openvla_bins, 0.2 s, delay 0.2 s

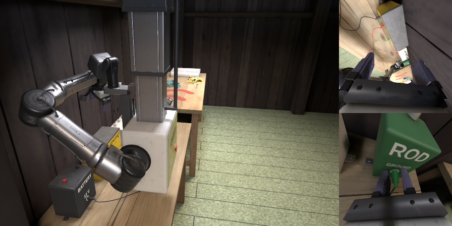R -253 57 1997, -82 20 54, 15 -84 53, 28. L -349 -54 1158, -19 69 70, -72 -58 38, 94. Base. Camera 887, 0 -92 -39

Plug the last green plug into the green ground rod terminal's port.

129 127 125 128 128 128 77 128 128 128 128 128 128 255 128 128 128
